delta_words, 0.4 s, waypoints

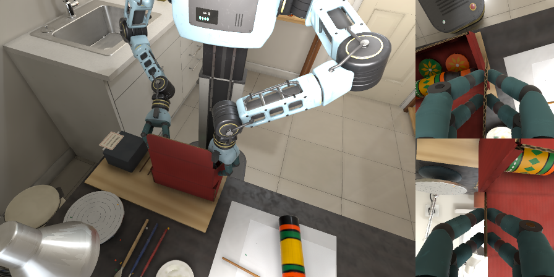R -154 625 480, -7 42 -90, 100 0 -8, 0, tips 18 -6 131, 19 8 131, -19 8 131, -19 -6 130. L 68 612 400, 3 100 4, 80 0 -60, 0, tips 19 8 130, 19 -6 129, -19 -7 130, -19 7 130. Base. Camera 785, 3 76 64, 100 -4 0

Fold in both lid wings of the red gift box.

R right 24 down 7 away 2 tipnear 7 cw 25 tipleft 1t500512495i500486493m500485493r500513494 L left 15 down 8 away 18 tipnear 7 ccw 25 tipleft 4t500492496i500512494m500512494r500486494
